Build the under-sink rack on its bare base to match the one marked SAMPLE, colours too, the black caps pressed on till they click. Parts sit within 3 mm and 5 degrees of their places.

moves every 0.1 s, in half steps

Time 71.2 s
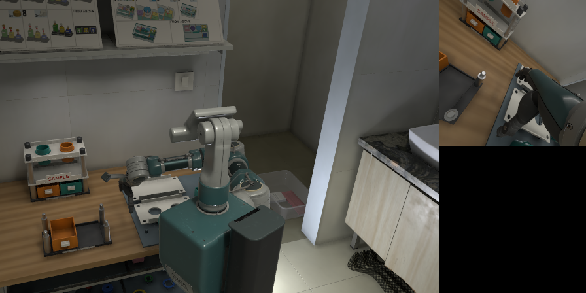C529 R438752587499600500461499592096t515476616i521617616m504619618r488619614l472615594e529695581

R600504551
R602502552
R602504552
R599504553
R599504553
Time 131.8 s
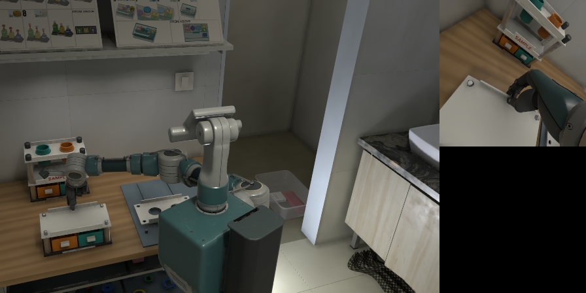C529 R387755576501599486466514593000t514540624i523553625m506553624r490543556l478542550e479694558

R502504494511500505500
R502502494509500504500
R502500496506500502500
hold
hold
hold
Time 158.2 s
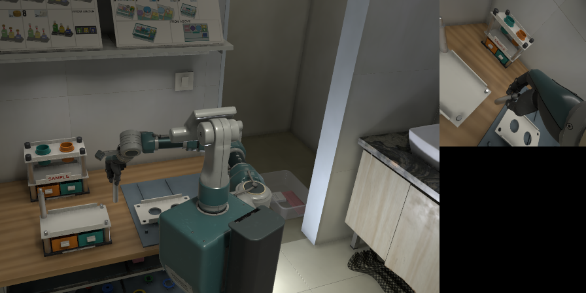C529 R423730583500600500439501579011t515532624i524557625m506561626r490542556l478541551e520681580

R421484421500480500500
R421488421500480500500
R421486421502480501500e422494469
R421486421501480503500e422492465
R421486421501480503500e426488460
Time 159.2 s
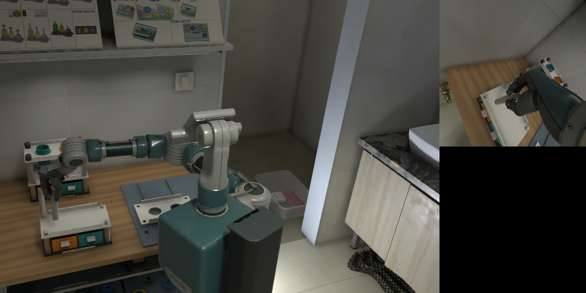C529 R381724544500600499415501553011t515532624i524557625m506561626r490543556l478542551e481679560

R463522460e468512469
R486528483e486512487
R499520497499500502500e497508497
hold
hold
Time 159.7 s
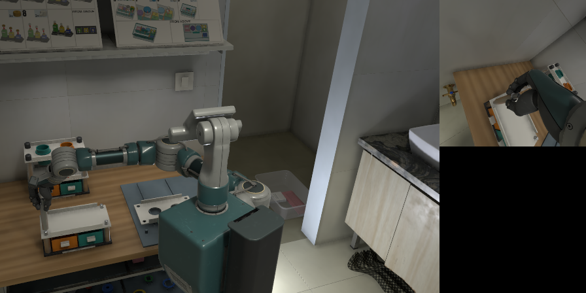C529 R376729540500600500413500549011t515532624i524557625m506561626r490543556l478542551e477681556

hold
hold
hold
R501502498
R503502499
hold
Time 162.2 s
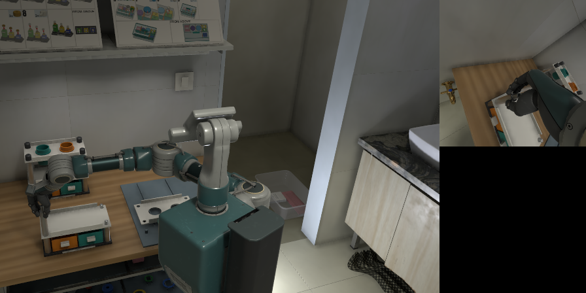C529 R375736539503600501413502549013t515531624i524557625m506561625r490543556l478542551e474685554

Rt500499500i500502500m500502500
Rt500499500i500503500m500503500
Rt500498500i500503500m500503500
Rt500492500i500511500m500508500r500500503l501498502
Rt500493500r500499504l500499502
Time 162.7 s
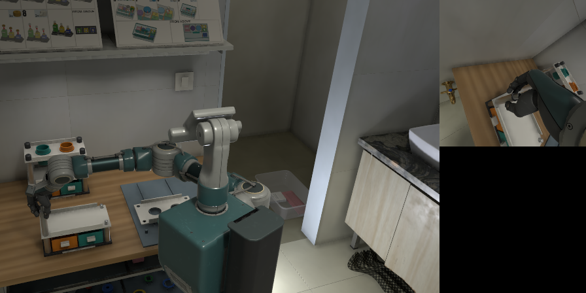C529 R375737539503600501413503549022t515527624i524563626m506566626r490543556l478541551e474685553

Rt500496500m500504500r500498507l501498506
Rl500500504
Rr500501503l500499502
Rr500500502l500500502
R501484498r500500502
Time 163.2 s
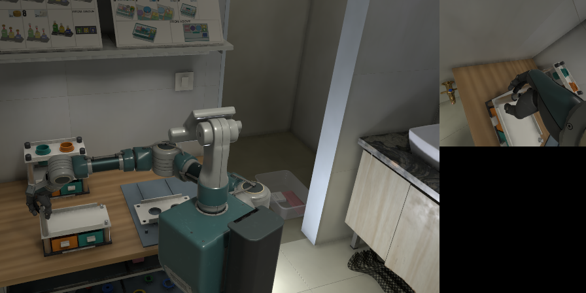C529 R375736539503600501413503549032t515523624i524570626m506570626r490541564l478540557e474685554

R502460496r500499503
R508436501r500499501l501500501
R518422510501502498500r500499501e511458509
R536434528500508500500l500500501e527458524
R562466548500516500500
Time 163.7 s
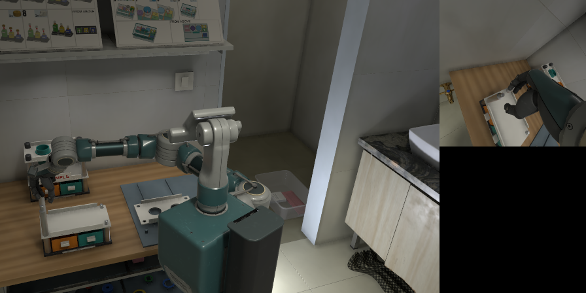C529 R380721543503600501415502553032t515523624i524570626m506570626r490540566l478540559e477676556

R581496565500520500500
R587504572500520500500l501499501
R588510570500520500500
R588512568500520500500e578502551
R587510567500520500500
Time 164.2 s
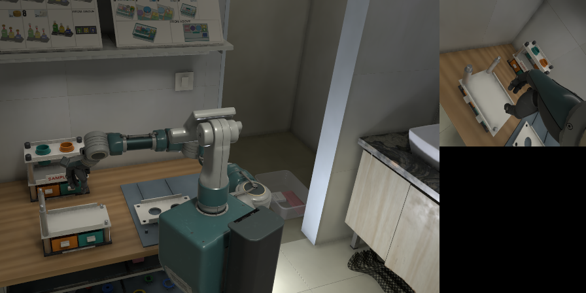C529 R402723562502600500426501567032t515523624i524570626m506570626r490540566l479539560e497677571

R586508569501522498500
R586510569501522498500
R584510568500520500500
R586510569500520500500e585502525
R586508569500520500500
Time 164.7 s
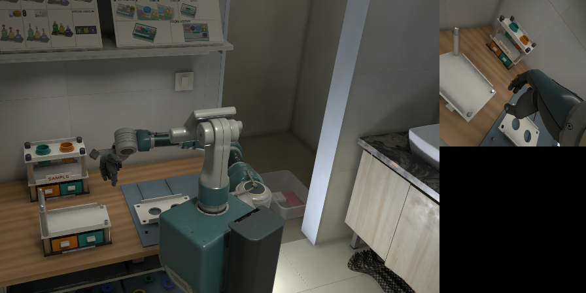C529 R425726580502600500440501580032t515523624i524570626m506570626r490540566l479539560e518678580

R587508567500520500500
R587508567500522500500
R586510569501522498500
R586510569501520498500e579504503
R586510569500520500500e574500499
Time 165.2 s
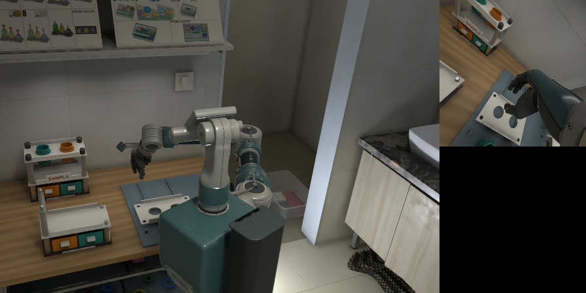C529 R447728599502600499456501590032t515523624i524570626m506570626r490540566l479539560e539680582

R587508567502520501500
R587508567502522501500
R584508568500522500500
R585508571500522500500
R586508569500520500500e560504486
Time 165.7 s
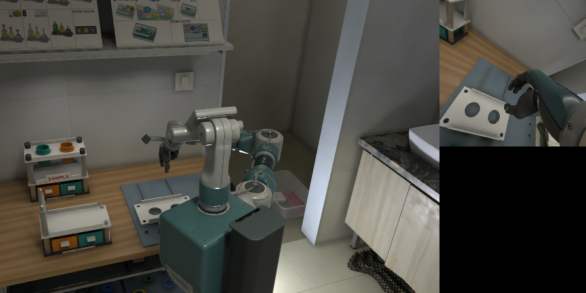C529 R469731617501600499474501596032t515523624i524570626m506570626r490540566l479539560e557682581

R587508567502520501500e556500485
R587508567502520501500e547498485
R586508569502520501500
R586508569500522500500
R586510569500522500500
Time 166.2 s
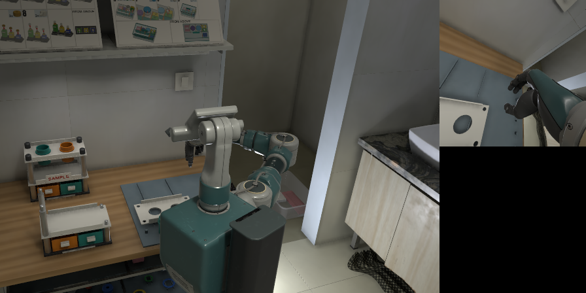C529 R492733636500600499492501600032t515523624i524570626m506570626r490540566l479539560e569682577

R587508567500522500500
R587508567502520501500
R587508567502520501500
R581512565502520501500
R573518559502518501500
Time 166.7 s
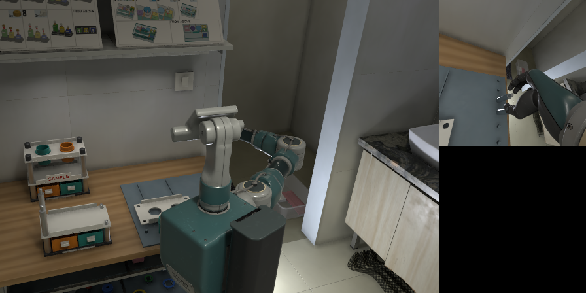C529 R514737654500600499510501600032t515523624i524570626m506570626r490540566l479539560e575684574

R552526542503514499500e499502502
R526530520
R507524503
R502514496500500500500
hold
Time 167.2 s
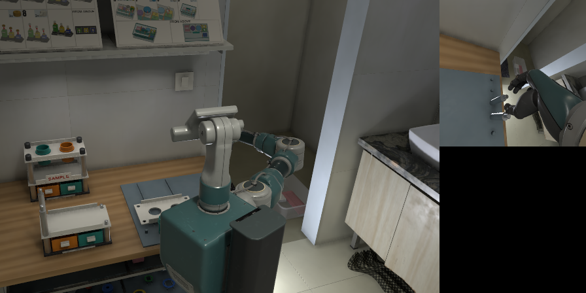C529 R519743658500600500514500599032t515523624i524570626m506570626r490540566l479539560e575685574

hold
hold
hold
hold
R497496497
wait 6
R501514498
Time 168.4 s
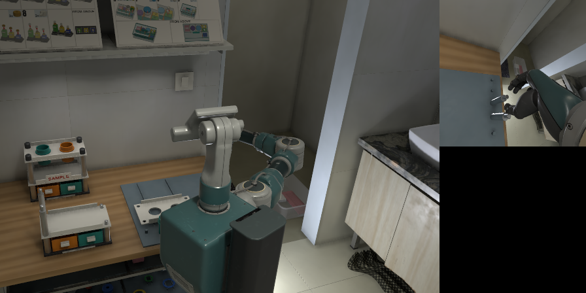C529 R519742658500600500514500599032t515523624i524570626m506570626r490540566l479539560e575685574

R501530498
R501542498
R499542497
R500540496
R500536496
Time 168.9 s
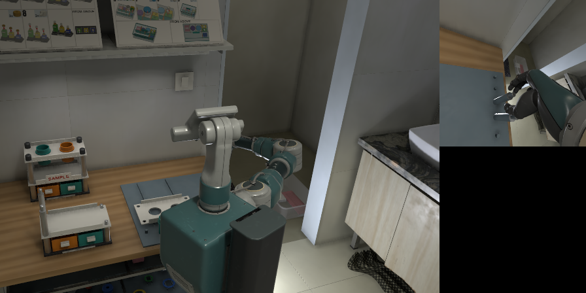C529 R519752658500600500514500599032t515523624i524570626m506570626r490540566l479539560e574687575

R500522496
hold
hold
hold
R501498498t500503500i500497500m500497500
Rt500505500i500494500m500494500
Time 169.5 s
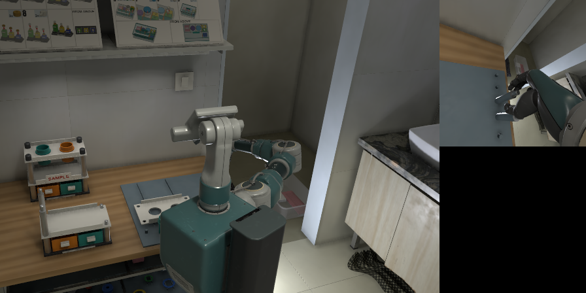C529 R519755658500600500514500599031t515524624i524569626m506570626r490540566l479539560e573688575

Rt500505500
Rt500505500i500494500m500494500
Rt500504500i500494500m500494500
Rt500504500i499494500m500494500
Rt500504500i499494500m500494500
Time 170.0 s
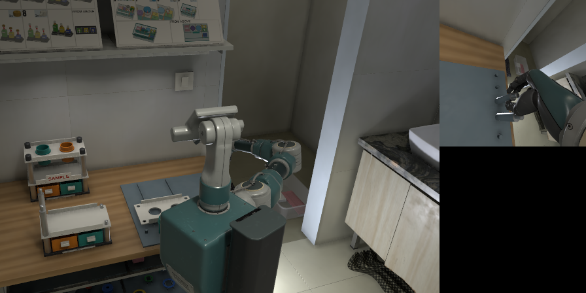C529 R519755658500600500514500599015t515530625i524560626m506560626r490540566l479539560e573688575

Rt500502499i499498499m500498499
Rt501507498i500497499m500498498r500501499l500501499
Rt501512496i499496498m500496497r500500497l500500497
R500494496t501513496i499495498l501500497
R500472496i499494498m500494498r500500497l501500497
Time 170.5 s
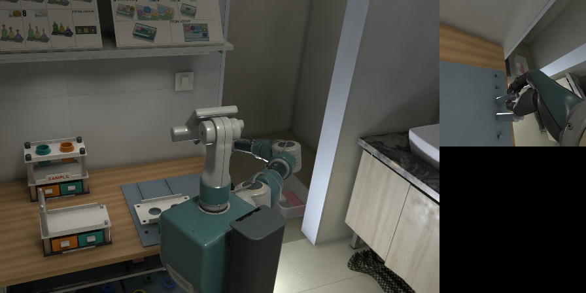C529 R519755658500600500514500599013t515532624i524559626m506560625r490540564l479539557e573688575

R494448493r500500497l501501497
R474436478500494500500t501511497r500500497
R451440462500488500500r500500497l500500498
R429456446500482500500r500500497l500500498e494486504
R418472437500480500500e486488507
